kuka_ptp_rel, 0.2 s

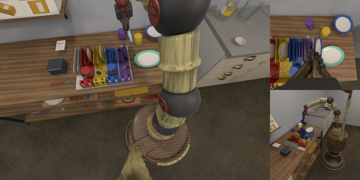R joints 4 10 16 88 -9 51 17, 672 -81 307, 26 -15 -95, -28 -96 7, 3. Torso joints 126. Base. Camera 30 165 834, 36 -18 -92, -44 -90 0

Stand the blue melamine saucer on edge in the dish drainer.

PTP_REL {A1 -1.52, A2 0.23, A3 -0.95, A4 -1.69, A5 5.32, A6 0.39, A7 -1.57}
GRIP(0.1)
